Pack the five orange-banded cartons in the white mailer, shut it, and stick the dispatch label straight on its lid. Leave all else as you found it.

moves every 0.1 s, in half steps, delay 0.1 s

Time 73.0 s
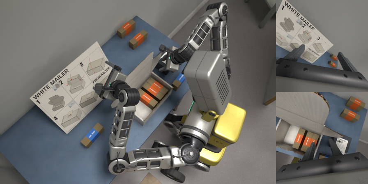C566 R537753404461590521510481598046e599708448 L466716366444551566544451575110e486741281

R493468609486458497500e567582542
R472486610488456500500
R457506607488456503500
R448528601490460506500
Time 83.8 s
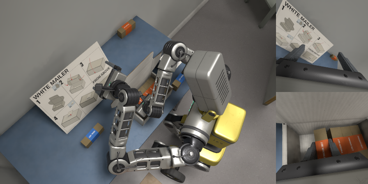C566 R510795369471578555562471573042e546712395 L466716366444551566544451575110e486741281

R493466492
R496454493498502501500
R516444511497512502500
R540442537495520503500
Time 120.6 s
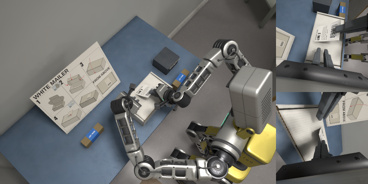C566 R524770369446571545445429545000e600707395 L505772361534582546577504436012e514760277

R516536487 L505502516500498500500
R511540491 L503502513
R505536493 L504502507
R505528496 L502502506
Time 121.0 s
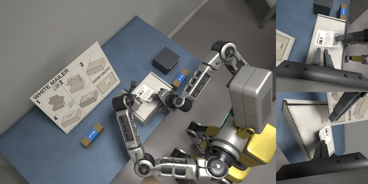C566 R527776367446571545445429545000e599708393 L506773364534582546577504437012e514760279

R502516499
L501500502
hold
hold
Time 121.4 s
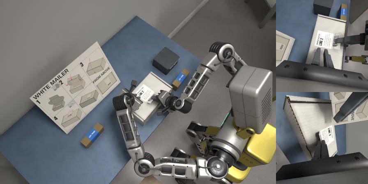C566 R527780366446571545445429545000e597710393 L507773365534582546577504437012e514760280

R500498500500500500514 L502502509
L504506517
R500498500 L509510526
R500498500 L512514534
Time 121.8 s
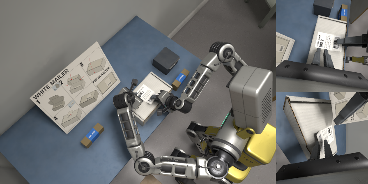C566 R527780366446571545445429545014e597710393 L507774368534582546577504436012e514760282

R505496496 L517518540
R511492491 L520522543
R525486487 L520524540
R539482484 L518524532
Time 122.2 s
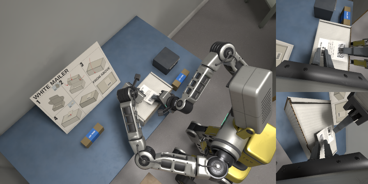C566 R529779365446571545445429545014e598709393 L511778377534582546577504436012e515761288

R549494478 L512522521
R552510475 L506520513
R542530479 L501516507
R524544485 L501512502
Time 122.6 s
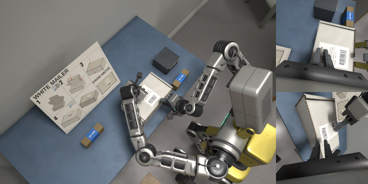C566 R539778361445571545445429545014e600706392 L513782381534582546577504437012e516763291

R508548494 L503508497
R497544503e483516488 L505506493
R494534505 L514508486
R494518505 L525508480
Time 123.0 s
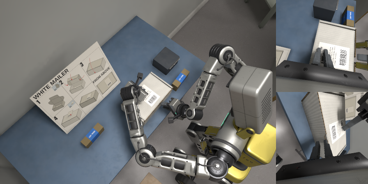C566 R541789360446571545445429545014e596709389 L514784380533582547577505437011e516764290

R495508504 L534506472
L540508467
R497502503 L542508466
L545508463
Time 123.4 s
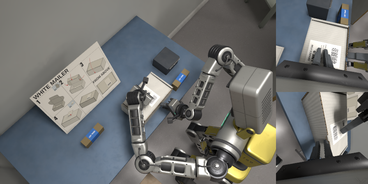C566 R541790360445571545445429545014e595710389 L521784374533582548577506437010e516766284

L542508466
L536508471
L529508476
L522506482
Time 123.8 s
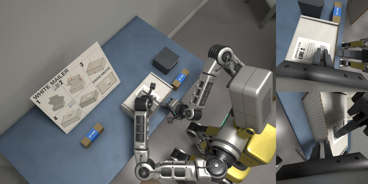C566 R541790360446571545445429545014e595710389 L529784368532581548578506437010e515768276

L514504489
R498498501 L508500494
R503488497 L505488496
R509478492 L500474497
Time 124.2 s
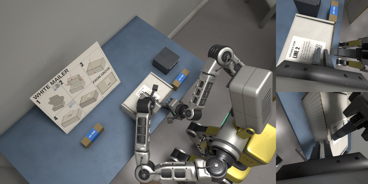C566 R541790360446571545445430545014e595710389 L531785366533582547577505437011e515769274

R509484492 L499478498
hold
hold
hold
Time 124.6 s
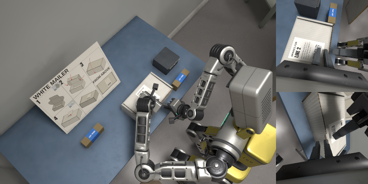C566 R542787359446571545445429545014e597708389 L531781365534582546577504437012e515767275

hold
R505474506500498500540 L492478494500500500540
R511448514500496500540 L485454484500500500540
R518428535500492500540 L475436469500500500540
R521422558500488500535 L463426455500500500540
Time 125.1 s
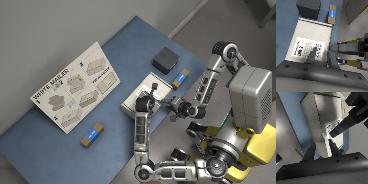C566 R543783360445571544445429544043e600705392 L530778364534582547577504436034e515765274

R524428583500484500500 L452426444
R528438598500480500500e618496600 L445432436
R533452607500480500500e629516599 L440444430
R537466606500480500500e629536588 L442458429
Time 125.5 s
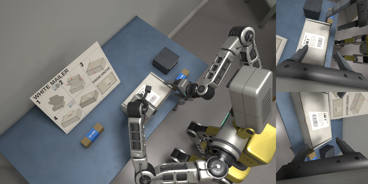C566 R548768374441571538440429538090e622701411 L521762354534582547577505437090e514757268

R534480589500482500500 L455474444
R526488564500486500500 L468486461e503484475
R514494533 L484496480e502486483
R503498510
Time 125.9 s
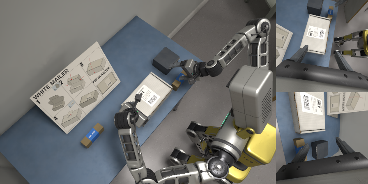C566 R556761397435571528435429529090e646710427 L510753339534582547577505436090e515753262

hold
hold
L500500500
hold
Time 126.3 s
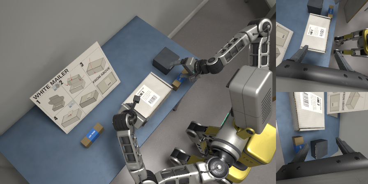C566 R556760398435571528435429528090e647711428 L509754338534582547577504437090e515752261

hold
hold
hold
hold
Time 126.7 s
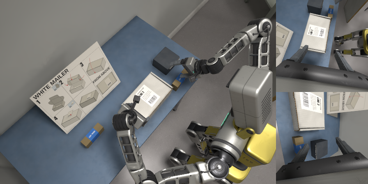C566 R556760398435571528435429528090e647711427 L509753338534582547577504437090e515752261

hold
hold
hold
hold
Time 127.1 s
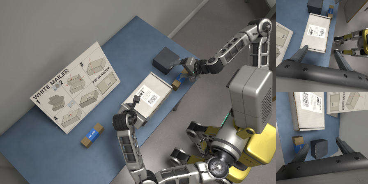C566 R556760398435571528435429528090e647711427 L509753338534582547577504437090e515752261

done
